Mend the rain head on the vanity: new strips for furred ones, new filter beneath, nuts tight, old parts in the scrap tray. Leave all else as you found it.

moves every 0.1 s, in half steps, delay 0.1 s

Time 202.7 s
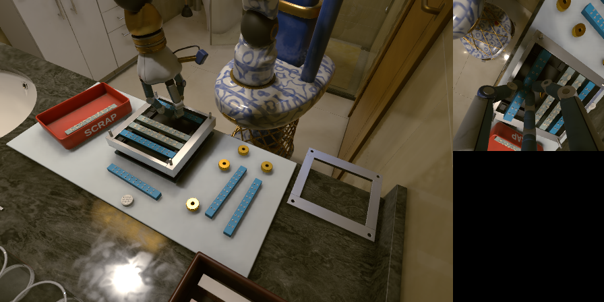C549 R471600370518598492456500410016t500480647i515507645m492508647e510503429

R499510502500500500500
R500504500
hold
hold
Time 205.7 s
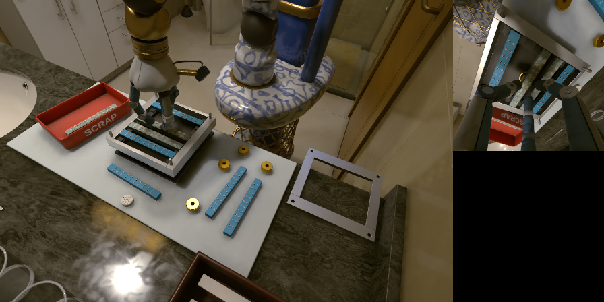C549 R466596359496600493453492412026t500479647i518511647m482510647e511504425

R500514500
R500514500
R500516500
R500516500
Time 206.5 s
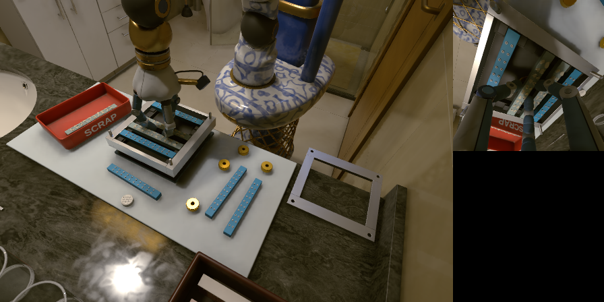C549 R466601358496600492453491412026t500479647i518510646m482511646e510505424

Rt500506500i497498501m503497501
hold
Rt500506499i501500500m504497500
Rt500501499m506496499
hold
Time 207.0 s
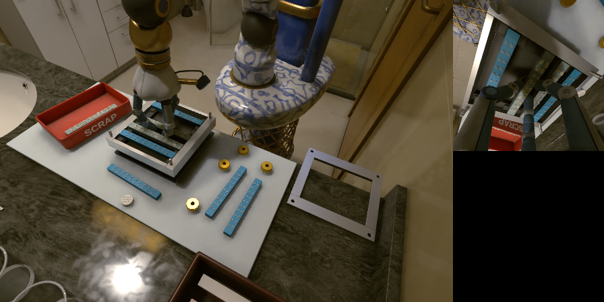C549 R466601359496600492453491412023t500482648i517510647m483510648e510505424

Rm506496499
Rm506495499
Rm506495499
Rm507495498
Rm507494498
Rm508494498
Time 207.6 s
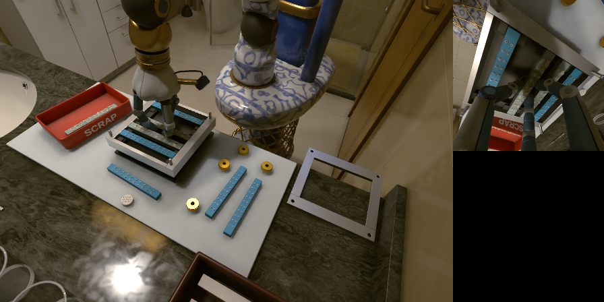C549 R465601359496600492453491412022t500481647i519510646m486510648e510505424

hold
Rm508494497
Ri500501500m509493497
hold
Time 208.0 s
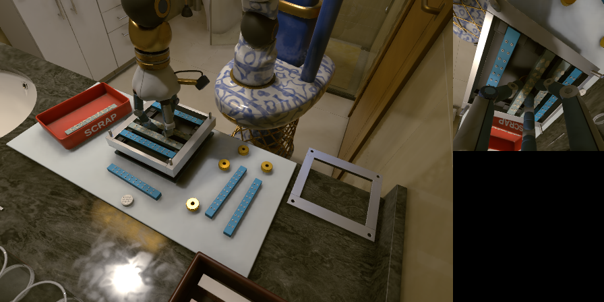C549 R465601359496600492453491412022t500481647i519510646m487509649e510505424

hold
Rt500504499i498500500m507494496
Rt500506497i495498498m511492493
hold
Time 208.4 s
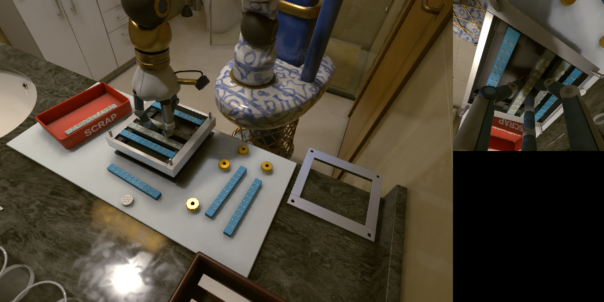C549 R465601359496600492453491412021t500481647i519510646m488509650e510505424

Rm510491494
Ri496497499
Ri497497499
hold
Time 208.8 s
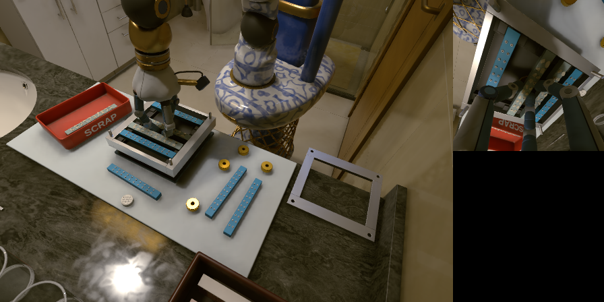C549 R465602359496600492453491412018t500482646i517510645m490510648e510505424

R504500501
R504498501m507491496
R502492501
R501484502
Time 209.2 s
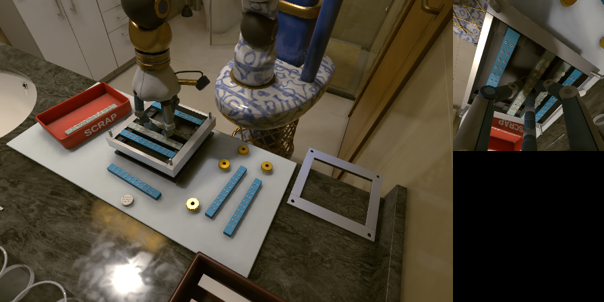C549 R466601358496600492453491412018t500482647i517510645m490510648e510505424

R501478502
R502476501t500507498i498498499m508492495
R500482500
R500490500
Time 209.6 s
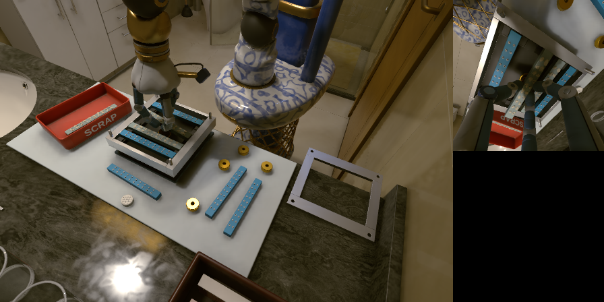C549 R466597359496600492453491412016t500481647i515509645m491509648e511504425

hold
hold
hold
R486480506502482501500
R465462512502462499500
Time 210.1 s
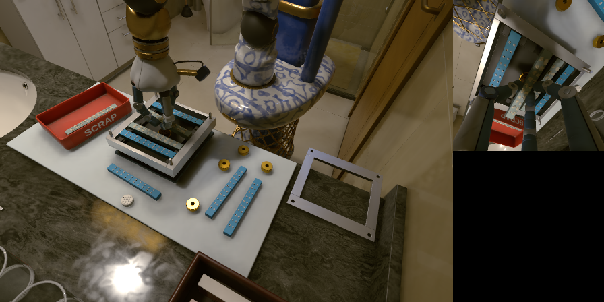C549 R465595359497600493457492410016t500481647i515509645m492509648e511504426

R429464527504442499500
R399480538506428500500
R382494546506420500500
R379502549506416502500
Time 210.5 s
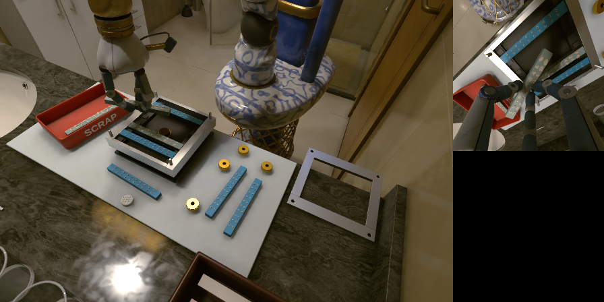C549 R449590365500600495497495400016t500481647i515509645m492509648e506506425

R383514548505416504500
R391526544505420504500
R405534536503430503500
R422536529503440503500
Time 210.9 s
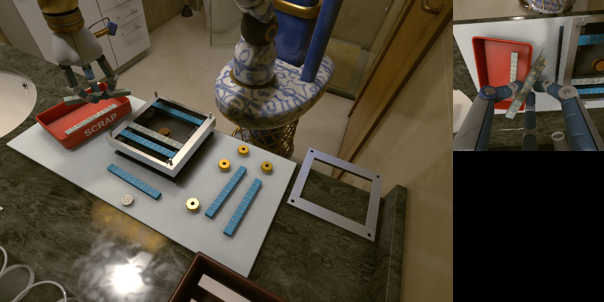C549 R423594376502600499558498419016t500481647i515509645m492509648e487514422

R446532521503454505500
R462526516501468504500
R481514507499482502500
hold
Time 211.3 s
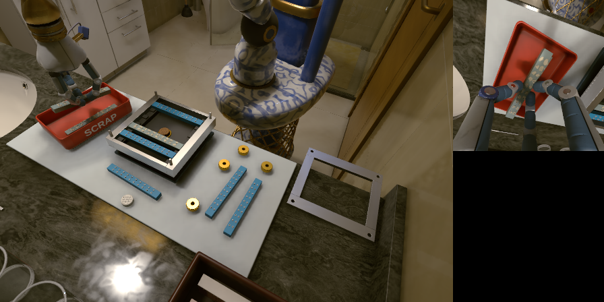C549 R414600379501600500576500435016t500481647i515509645m492509648e481518422

R500500500501500502500
hold
hold
R501516498
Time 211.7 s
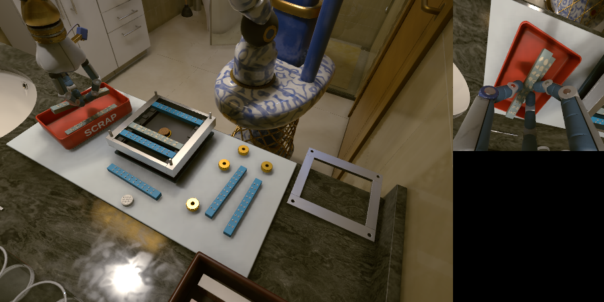C549 R414600379500600500577501436016t500481647i515509645m492509648e481518422

R499534496498498499500
R497544495
R499544498
R499538498
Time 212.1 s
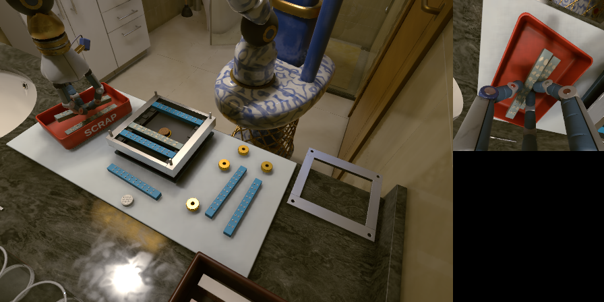C549 R414607379500600500577500437016t500481647i515509645m492509648e479519421

R499528496
R501520498
hold
hold
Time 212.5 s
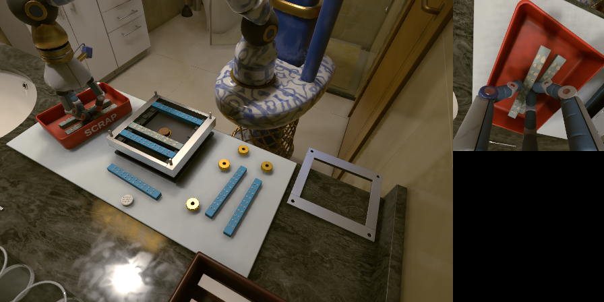C549 R413610378499600499577500437014t500480648i514508644m495508645e478521420

Rt500508497m503494499
Rt500505497i501501501m499497500
Rt500500498i504503502m491502502
Rt500497499i507504503m485505502
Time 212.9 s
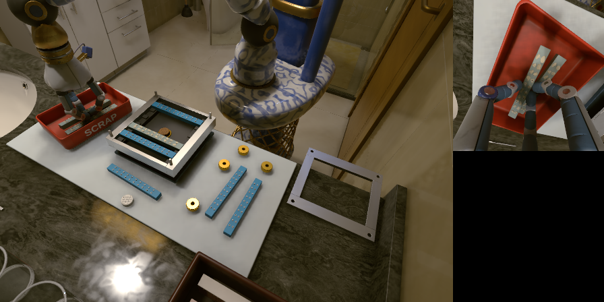C549 R413610378500600499577500437015t500479648i514508644m495508644e478521420

Rt500497499i508504503m484505503
Rt500497500i511505505m483505504
Rt500499500i513506506m482505505
Ri515506506m482505505
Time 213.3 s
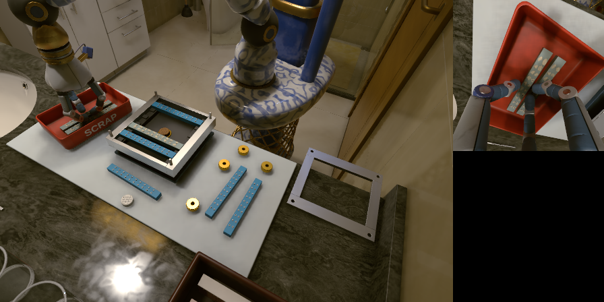C549 R414611378500600499577500437023t500476647i513509643m485510643e478521420

Ri515506506m483505505
Ri516507506
R500512500i515507506m487505505
R500508500i515507506
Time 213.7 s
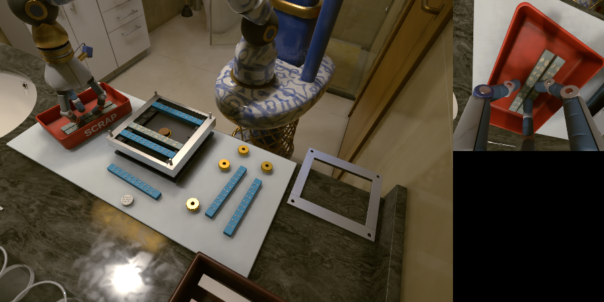C549 R414610378500600499577499437032t500476647i518511645m476512646e478521420

R500500500i515506505m491504504
R500488500m494503503
R500478500m497502502
R500480500i500501500m506499499
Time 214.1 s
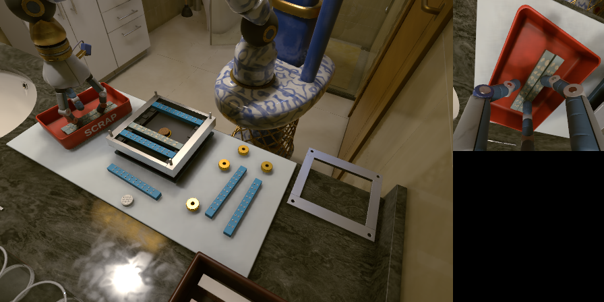C549 R413608378500600499577500437046t500476647i531516650m469515649e478520420

Ri491497498m509497498
Ri490496497m509497497
Ri492496497
R502496501500502500500t500503500i494497498m505497499
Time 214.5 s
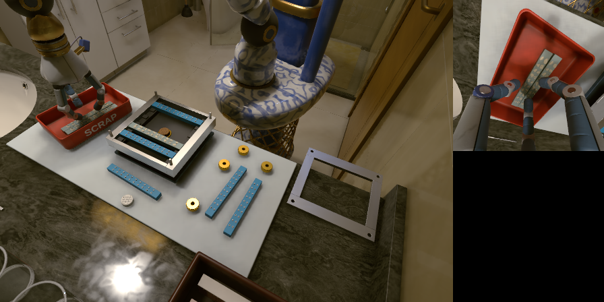C549 R413606378500600500577500437036t500476647i524514648m478513647e479520421

R507476496501512498500t500503499i495498498m504498498
R522454488499526498500t500506498i492496497m507495497
R557450471496550499500t500501500i500500501m500499500
R589458454497572497500t500502499i498498499m503498499
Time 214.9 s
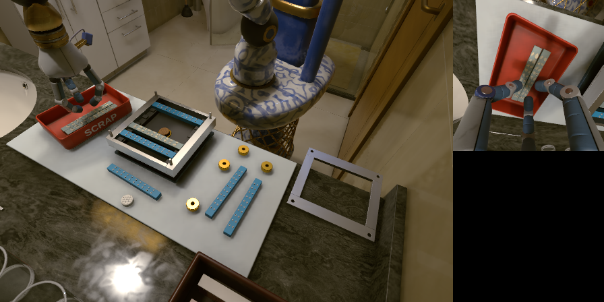C549 R417600376501600499568499427023t500480645i516510645m484509645e481518421

R607462443497584497500t500498501i502501502m498501502
R612466442495588496500t500499501i501500501m499501501
R613478444495586496500
R609494445495582496500
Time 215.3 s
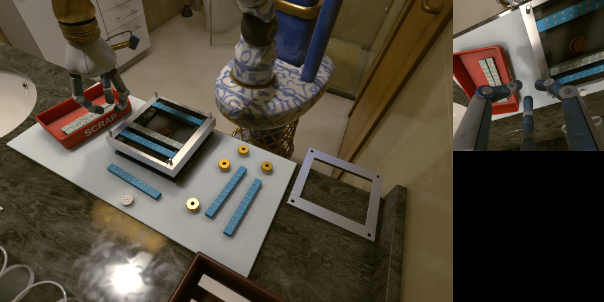C549 R442592363500600495506495400026t500479647i518510647m482510646e499509421

R595508449496574499500
R582514458496564499500
R561516470496548499500
R542514479498534499500
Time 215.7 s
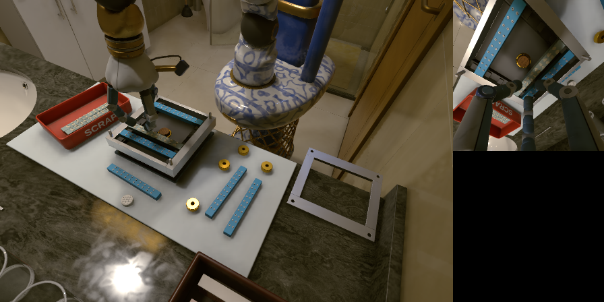C549 R459594355497600494463493407026t500479647i518510647m482510646e506507420

R520508489498518499500
hold
hold
R500500500500500500500
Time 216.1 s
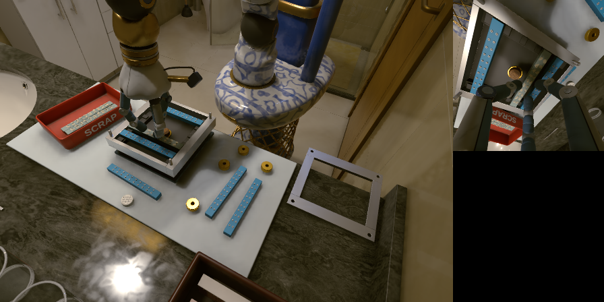C549 R462596353496600493453492412026t500479647i518510647m482510646e509507420

hold
R500502500
R498506499
R499510498
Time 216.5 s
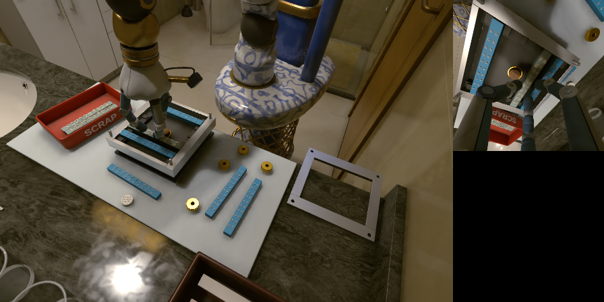C549 R462596353496600493453492412026t500479647i518510647m482510646e509507420

R500514500
R502516501
R500516500
R500516500
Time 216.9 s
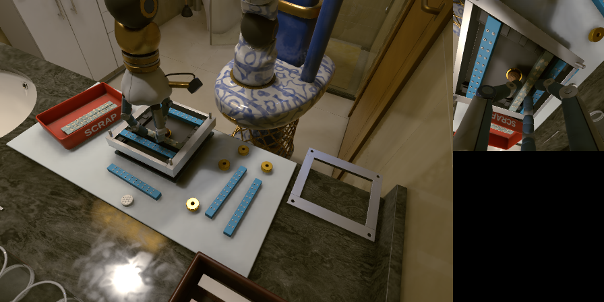C549 R462599352496600493453492412025t500479647i518510647m483510646e508507419

R499518502m499501501
R502520501
Rm497501503
Rm496502504
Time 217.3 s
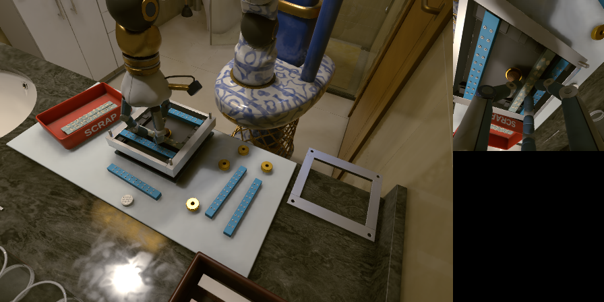C549 R462600353495600493453491412024t500479647i518510647m484510643e508507419

Rm495502505
hold
Rt500505500i495498500m498500504
Rm499500503
Rt500505500i495497500
Rt500505500i495497500m499500503
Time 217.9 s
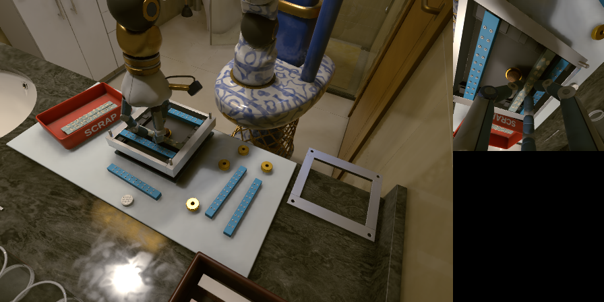C549 R462600352495600493453491412020t500483647i516510647m485509644e508507419

Rt500501500i495496500
Rt500500499i499498499m497501503
Rt500505497i495496496m499500501
Rt500507497i493495495m501499500
Rt500506498m501499501
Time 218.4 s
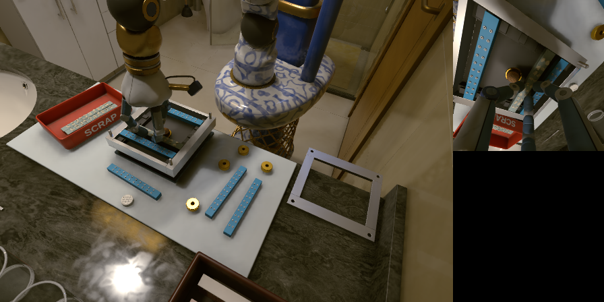C549 R462600352495600493453491412017t500484647i513509647m484509644e508507419

Ri495494497
Ri496494498
hold
hold
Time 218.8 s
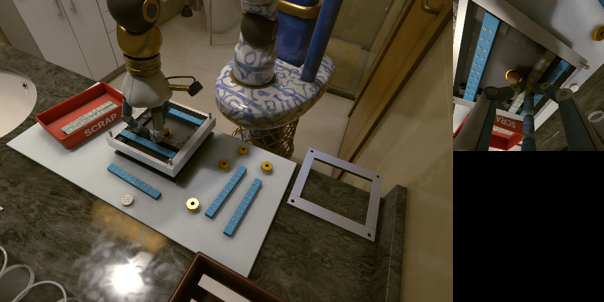C549 R462600353495600493453491412013t500486646i510510646m488508642e508507419

Rt500502499i499496499m498501502
Rt500499500i501500500m499500500
R502514501m498501500
R502512501t500498500i502501500
Rt500498500i503501500m496502501
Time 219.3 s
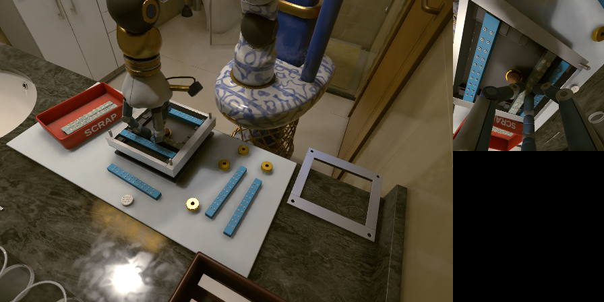C549 R462601353496600493453492412013t500485646i509511645m488508640e508507419

Rt500497500i504501501m496502502
Rt500492500i510502501m490505505
Ri513502502m485508507
Rt500496501i514502503m481510509
